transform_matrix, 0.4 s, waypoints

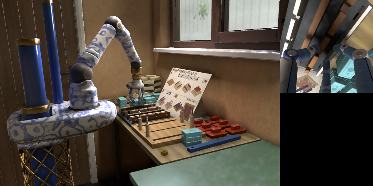R 441 260 67, -1 0 -100, -2 100 0, 34, tips 0 -25 147, 22 13 147, -22 13 146. Base. Camera -78 -1224 468, 33 92 -21, 94 -35 -4
matrix: -1.000 -0.016 -0.009 0.441 -0.016 1.000 -0.002 0.260 0.009 -0.002 -1.000 0.067; gripper: 0.034; thumb: 0.000 -0.025 0.147; index: 0.022 0.013 0.147; middle: -0.022 0.013 0.146
base: 0.000 0.000 0.000

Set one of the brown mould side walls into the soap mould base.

matrix: -1.000 -0.016 0.001 0.442 -0.016 1.000 0.006 0.258 -0.001 0.006 -1.000 0.030; index: 0.022 0.013 0.146
